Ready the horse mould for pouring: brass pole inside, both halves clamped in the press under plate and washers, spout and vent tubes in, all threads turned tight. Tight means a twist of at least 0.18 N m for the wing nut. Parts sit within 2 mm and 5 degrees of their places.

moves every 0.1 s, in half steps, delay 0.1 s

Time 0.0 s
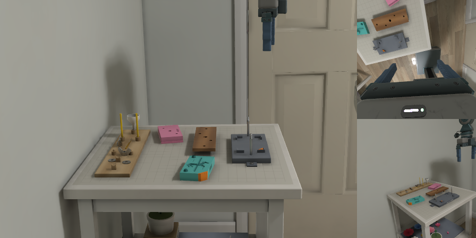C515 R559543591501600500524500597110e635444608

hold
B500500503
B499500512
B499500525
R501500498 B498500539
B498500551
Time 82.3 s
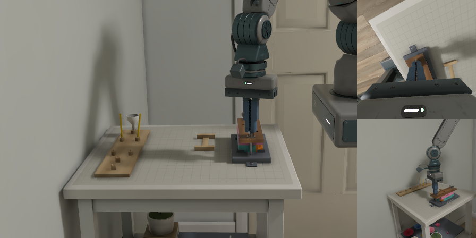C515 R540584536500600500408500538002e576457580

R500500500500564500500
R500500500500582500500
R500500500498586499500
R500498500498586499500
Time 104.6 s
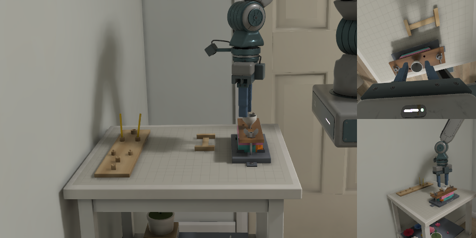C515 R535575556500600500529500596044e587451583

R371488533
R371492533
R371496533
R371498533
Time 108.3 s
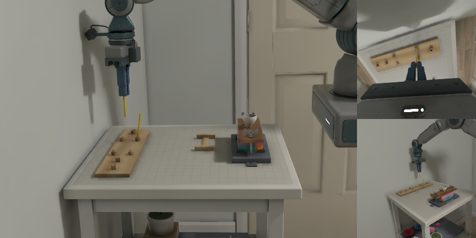C515 R465566575500600500528500596004e547483587

R613448481500490500500
R623470480499490497500
R628484480499490497500
R628496480501490498500
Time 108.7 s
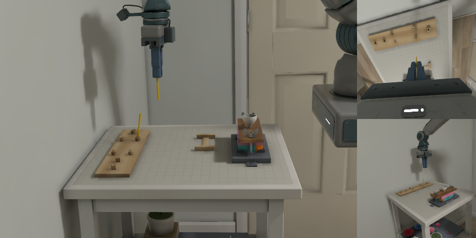C515 R489556571500600500521500598004e565463587

R628506480500488500500
R626516479500488500500
R625522481501490498500
R621532481499492497500
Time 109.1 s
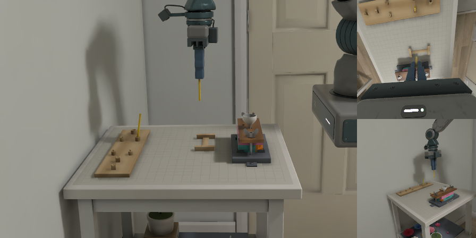C515 R515558566499600500513500599004e584451589

R608540482499492497500
R584546487
R559548491500496500500
R531540495
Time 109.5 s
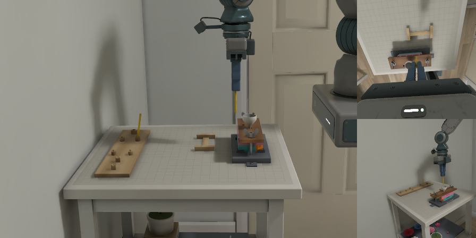C515 R535566563500600500508500600004e594447589

R513528498
R503514499
hold
hold
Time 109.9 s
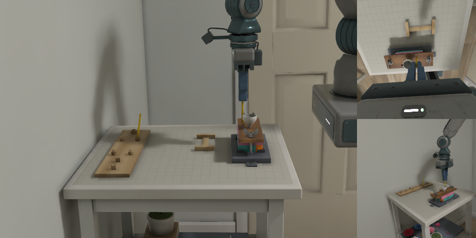C515 R538571563500600500507500600004e593448588

hold
R500502500
R502504501
R504508500
R502510501
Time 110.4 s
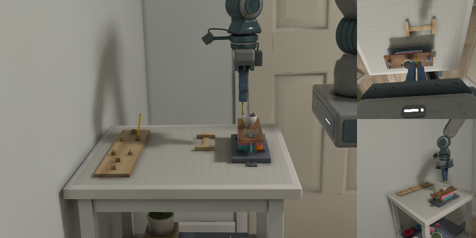C515 R538572563500600500507500600004e593448588

R500510500
R500510500
R500510500
R500510500
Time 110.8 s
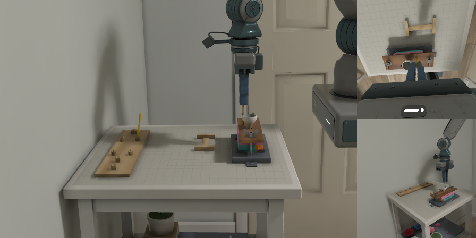C515 R539574563500600500507500600004e591448588

R500510500
R500510500
R500510500
R500510500
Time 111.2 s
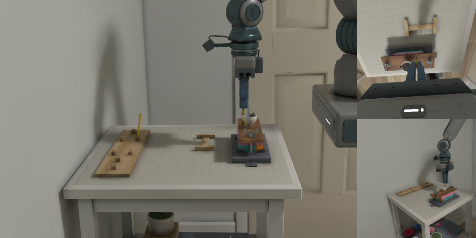C515 R539576563500600500507500600004e590449587

R500508500
hold
hold
hold
R500498500500500500496
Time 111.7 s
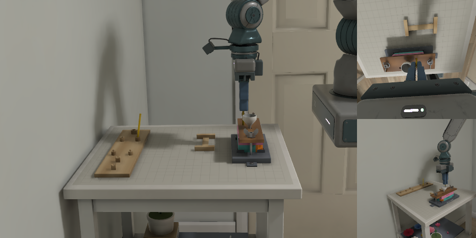C515 R539577563500600500507500600004e589450586

hold
hold
R500500500500500500510
R500500500500500500505
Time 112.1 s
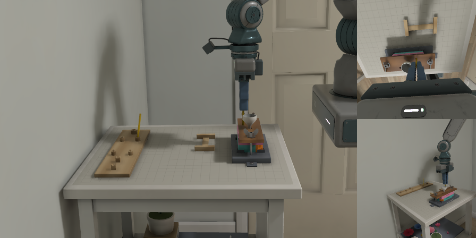C515 R539577563500600500507500600004e589450586

R499500502500500500497
hold
R500500500
R500500500500500500497
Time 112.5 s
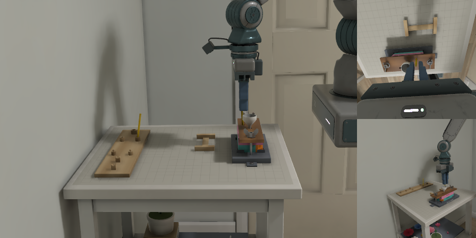C515 R538577563500600500507500600011e589450586

hold
R500500500500500500503
hold
hold
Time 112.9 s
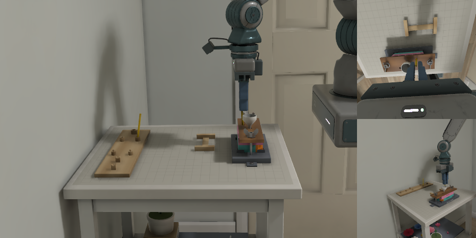C515 R539577563500600500507500600008e589450586

R500500500500500500497
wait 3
R502500501
hold
R504500500
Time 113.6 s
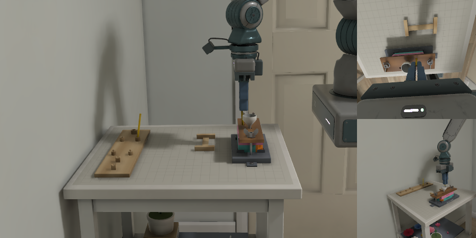C515 R539577563500600500507500600004e589450586

hold
R504500500
hold
R503500499500500500505
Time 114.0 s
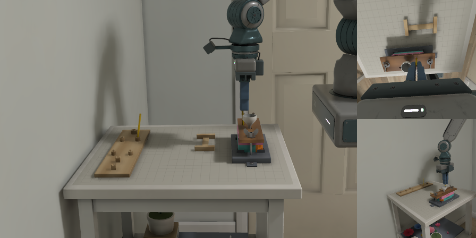C515 R539577563499600500507500600004e589449586

hold
hold
hold
hold
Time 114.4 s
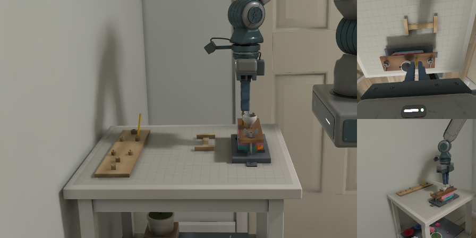C515 R539577563499600500507500600008e589449586

hold
hold
hold
hold
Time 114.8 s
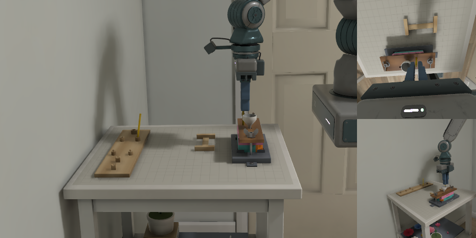C515 R539577563499600500507500600008e589449586

hold
hold
hold
hold
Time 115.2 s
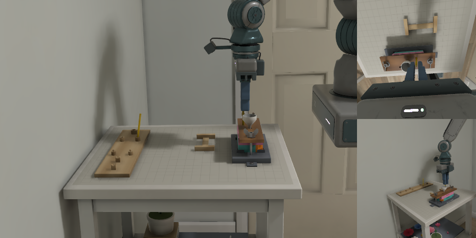C515 R539577563499600500507500600008e589449586

hold
hold
hold
hold
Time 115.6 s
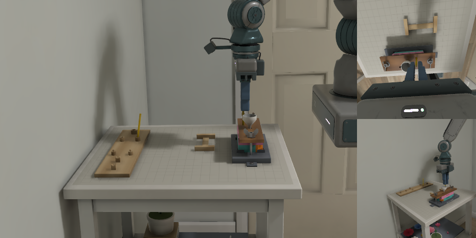C515 R539577563499600500507500600008e589449586

hold
hold
hold
hold
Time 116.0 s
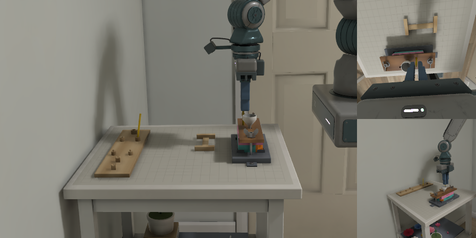C515 R539577563499600500507500600008e589449586

hold
R500486500
R495472501498502499500
R468466507498514499500
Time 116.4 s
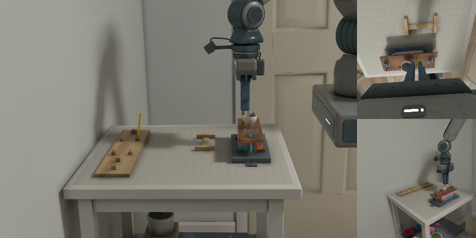C515 R539577563499600500507500600008e590449587

R434470514500530500500
R399482517501554498500
R381492520500572500529
R373500523500586500500
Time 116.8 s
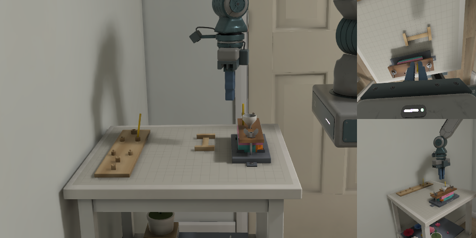C515 R524570565500600500535500594008e583452586

R373504523500594500500
R374506521499596502500
R376508522499596502500
R378508521499588502500
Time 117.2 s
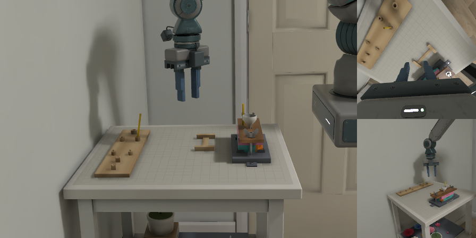C515 R501571569500600500581500559037e571460582

R384510520499578502500
R403512515499558502500
R425512514499540502500
R450512510499524502500
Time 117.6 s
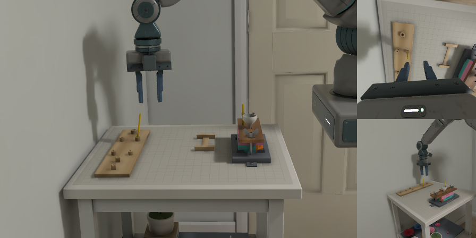C515 R476574574500600500600500504037e554477577

R469510505500514500500
R487506502
hold
hold
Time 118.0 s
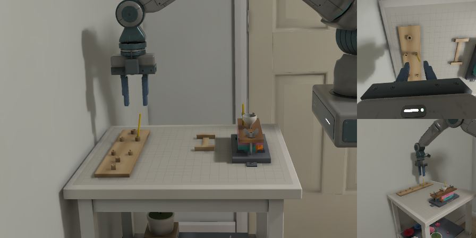C515 R470575575501600500600499495037e551481577

hold
R500512500
R500524500
R500538500
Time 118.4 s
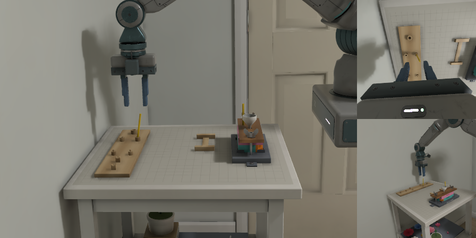C515 R470577575500600500600500496037e550481577

R500542500
R500534500
R500522500
hold
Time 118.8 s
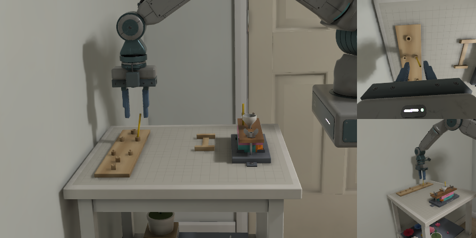C515 R470584575501600500600499496037e548484577

hold
hold
R500500500499500502469
hold
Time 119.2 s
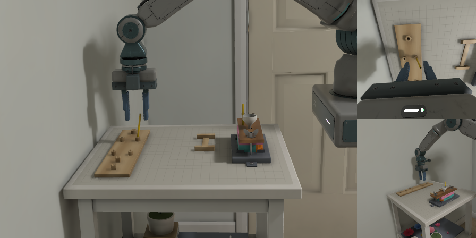C515 R470585575500600500600500496037e548484577

R500500500500500500500
hold
hold
hold
R500484500
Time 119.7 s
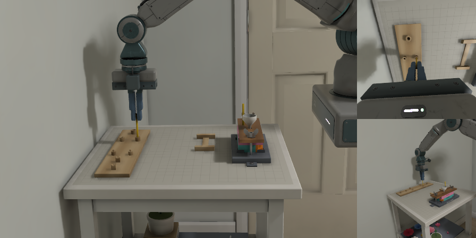C515 R470585575500600500600500496004e548484577

R506468497500498500500
R536450486500486500500
R571444474500470500500
R597440465500454500500
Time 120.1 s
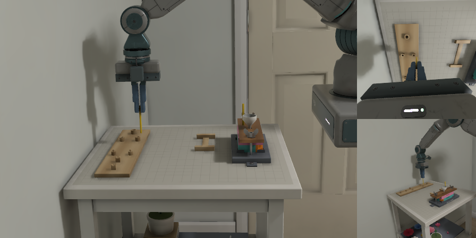C515 R475578573500600500600500502004e551480577

R611442461500442500500
R618446458502430501500
R621452455503424499500
R621456455501420498500
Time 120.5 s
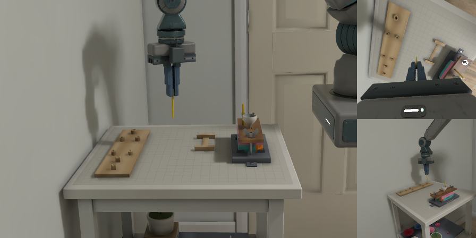C515 R498566564499600500590501545004e569462578

R621462455501418498500
R624470455501418498500
R628482452501422498500
R622502454501430498500
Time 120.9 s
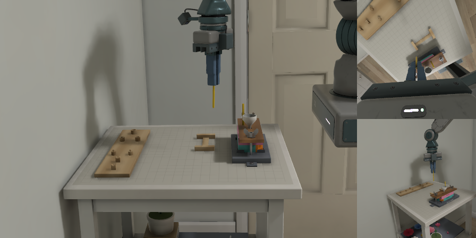C515 R526559554499600500545500589004e592449584

R610524458501440498500
R580546471501454498500
R548560482500468500500
R521552492500482500500
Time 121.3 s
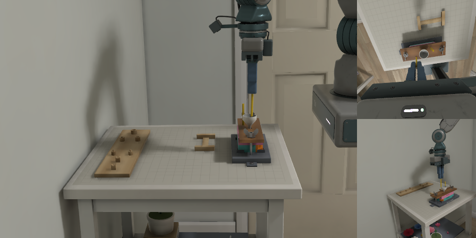C515 R543565548500600500513500599004e598447585

R508534498498492499500
R501516498
hold
R498500499500500500500
